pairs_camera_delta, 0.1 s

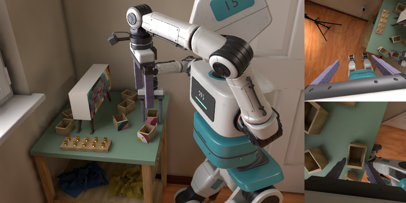R -1 90 1531, 2 93 37, 100 1 -9, 74. L -27 -24 990, 3 87 50, -27 -47 84, 128. Base. Camera 1630, -4 -87 -49

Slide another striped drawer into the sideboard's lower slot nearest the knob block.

R: position x=-1 y=+2 z=+1 rotation rx=+0.1 ry=+0.0 rz=+0.0 grip=-40 | L: position x=+0 y=+0 z=+0
